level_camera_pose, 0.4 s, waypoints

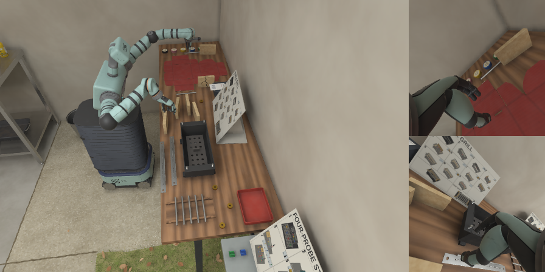R -207 975 1148, 0 100 0, 96 0 -30, 31, tips 13 9 104, 13 69 105, 5 37 62. L -130 1015 1994, 0 100 0, 27 0 -96, 38, tips 12 -14 104, 18 -65 105, 4 -65 105. Base. Camera 2026, 0 72 70, 100 0 0
R448744537500600500596500470031t500500500i500500500m500500500 L468754748500600500527500404038t500500500i500500500m500500500 B500500500

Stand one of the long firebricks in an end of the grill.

Rm500500499 L468754749500600500527500404038m500501500 B506621454
